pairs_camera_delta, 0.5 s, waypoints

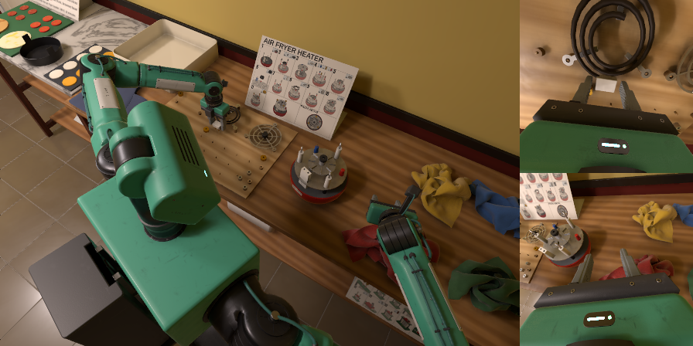R 349 81 914, 23 -28 93, 96 24 -16, 52. L -175 -202 1365, -1 58 81, 84 45 -32, 52. Base. Camera 1887, 1 -58 -81

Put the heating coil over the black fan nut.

R: position x=+0 y=+0 z=+0 | L: position x=+0 y=+0 z=+0 rotation rx=-0.1 ry=+0.0 rz=+0.0 grip=-27 | base forward=+0 left=+0 turn_left=+0.0
